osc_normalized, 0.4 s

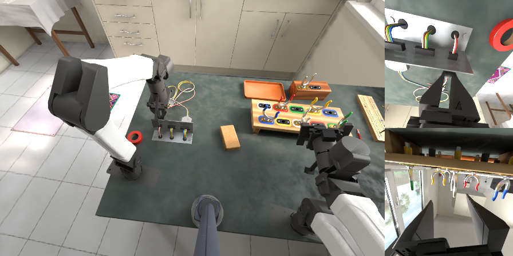R 348 -298 889, 99 1 -12, -5 95 -30, 75. L 293 273 819, 14 4 -99, -17 98 1, 16. Camera -92 21 1393, 53 16 -83, 29 -96 0

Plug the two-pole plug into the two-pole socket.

[0.000, 0.000, 0.000, 0.000, 0.000, 0.000, -1.00, 0.002, 0.001, 0.009, 0.000, -0.010, 0.001, 0.13]
